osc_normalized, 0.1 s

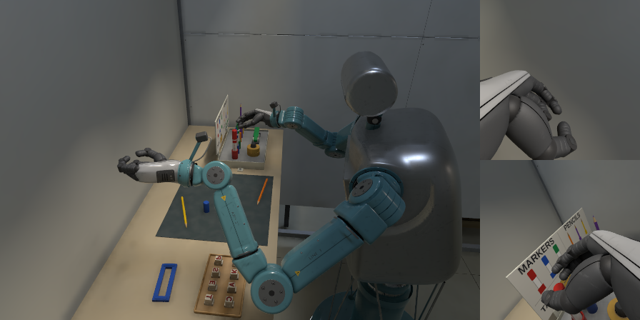R 607 -294 192, 84 40 -38, 43 -90 2, 29, tips 15 25 124, 21 69 125, 4 69 126. L 695 310 359, 90 -42 7, -43 -90 2, 7, tips 18 -31 106, 18 -63 108, 6 -44 74. Base. Camera 213 941 776, 27 -82 -50, -95 -30 -1

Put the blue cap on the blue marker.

[0.004, 0.117, 0.033, -0.047, 0.084, 0.055, 0.40, 0.000, 0.000, 0.000, 0.000, 0.000, 0.000, 0.000, 0.000, 0.000, 0.000, 0.000, 0.000, 0.000, 0.000, 0.000, 0.85, 0.000, 0.000, 0.000, 0.000, 0.000, 0.000, 0.000, 0.000, 0.000, 0.000, 0.000, 0.000]
